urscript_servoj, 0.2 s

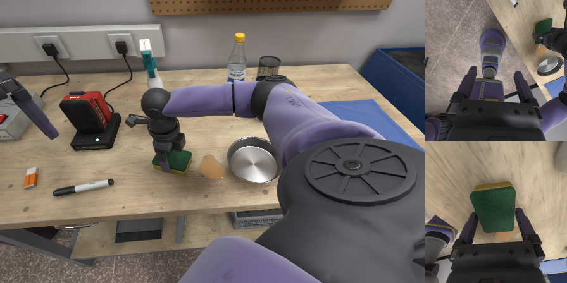R joints 63 54 -73 94 72 -84 14, 367 -226 34, 0 0 -100, 42 -91 0, 68. L joints 124 12 -92 85 119 -97 74, 327 -18 301, 0 0 -100, 0 -100 0, 68. Torso joints 439. Camera 84 -61 459, 42 -50 -76, -76 -65 0
servoj([1.1003, 0.9420, -1.2761, 1.6443, 1.2556, -1.4595, 0.2425]) # right
rq_move(0) # right
servoj([2.1565, 0.2112, -1.6090, 1.4792, 2.0842, -1.6907, 1.2908]) # left
rq_move(0) # left
set_torso([0.439])

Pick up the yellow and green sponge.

servoj([1.0768, 0.9298, -1.2837, 1.6206, 1.2366, -1.4282, 0.2361]) # right
